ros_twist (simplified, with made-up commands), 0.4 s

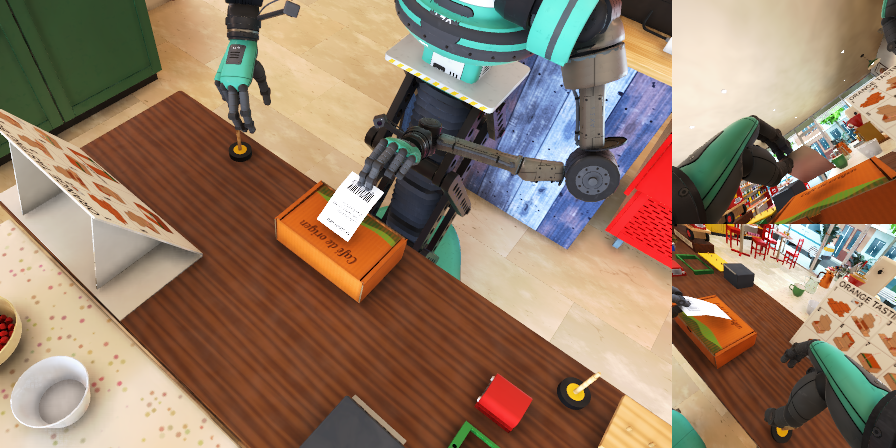R 420 -202 1061, -8 25 -96, 95 32 1, 73, tips 15 3 124, 24 91 125, 6 90 125, -10 41 66, -22 39 59. L 403 63 1035, 94 6 -34, -34 -3 -94, 0, tips 16 -40 123, 23 -54 125, 6 -55 124, -10 -42 59, -21 -41 54. Base. Camera 962 379 1750, -50 -34 -80, -63 78 6

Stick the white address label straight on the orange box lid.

right_twist: {linear: {x: 0.000, y: 0.000, z: 0.000}, angular: {x: 0.00, y: 0.00, z: 0.00}}
right_gripper: {position: 0.073}
right_thumb: {thumb_x: 0.000, thumb_y: 0.000, thumb_z: 0.000}
right_index: {index_x: 0.000, index_y: 0.000, index_z: 0.000}
right_middle: {middle_x: 0.000, middle_y: 0.000, middle_z: 0.000}
right_ring: {ring_x: 0.000, ring_y: 0.000, ring_z: 0.000}
right_little: {little_x: 0.000, little_y: 0.000, little_z: 0.000}
left_twist: {linear: {x: 0.047, y: -0.053, z: -0.061}, angular: {x: -0.02, y: 0.00, z: 0.09}}
left_gripper: {position: 0.000}
left_thumb: {thumb_x: 0.000, thumb_y: 0.000, thumb_z: 0.000}
left_index: {index_x: 0.000, index_y: 0.000, index_z: 0.000}
left_middle: {middle_x: 0.000, middle_y: 0.000, middle_z: 0.000}
left_ring: {ring_x: 0.000, ring_y: 0.000, ring_z: 0.000}
left_little: {little_x: 0.000, little_y: 0.000, little_z: 0.000}
cmd_vel: {linear: {x: 0.000, y: 0.000}, angular: {z: 0.000}}
